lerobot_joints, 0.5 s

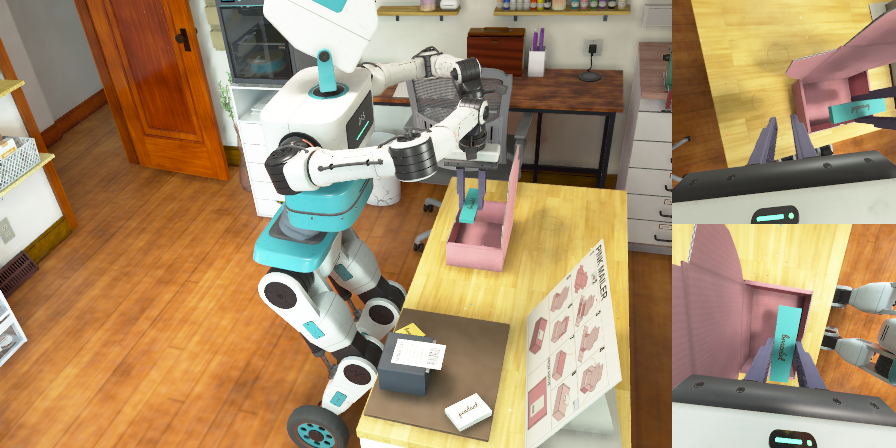R joints 105 10 -100 92 -75 82 171, 418 17 910, 0 0 -100, -100 1 0, 37. L joints 70 61 -59 125 -95 86 59, 426 196 923, 24 -26 -94, -5 -97 25, 26. Torso joints 303. Base. Camera 641 -1371 1846, -33 75 -57, 94 33 -11
{"right_j1.pos": 105.0, "right_j2.pos": 9.8, "right_j3.pos": -99.9, "right_j4.pos": 92.5, "right_j5.pos": -75.4, "right_j6.pos": 82.1, "right_j7.pos": 170.7, "right_grip.pos": 29, "left_j1.pos": 70.2, "left_j2.pos": 61.3, "left_j3.pos": -59.2, "left_j4.pos": 125.0, "left_j5.pos": -95.0, "left_j6.pos": 86.1, "left_j7.pos": 59.3, "left_grip.pos": 20, "t1.pos": 303.4, "forward.pos": 0.0, "left.pos": 0.0, "turn_left.pos": 0.0}

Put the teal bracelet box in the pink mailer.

{"right_j1.pos": 98.1, "right_j2.pos": 9.0, "right_j3.pos": -105.4, "right_j4.pos": 92.6, "right_j5.pos": -82.3, "right_j6.pos": 75.4, "right_j7.pos": 171.9, "right_grip.pos": 27, "left_j1.pos": 70.2, "left_j2.pos": 61.4, "left_j3.pos": -59.2, "left_j4.pos": 125.0, "left_j5.pos": -95.0, "left_j6.pos": 86.1, "left_j7.pos": 59.3, "left_grip.pos": 20, "t1.pos": 303.5, "forward.pos": -0.1, "left.pos": 0.1, "turn_left.pos": 0.0}
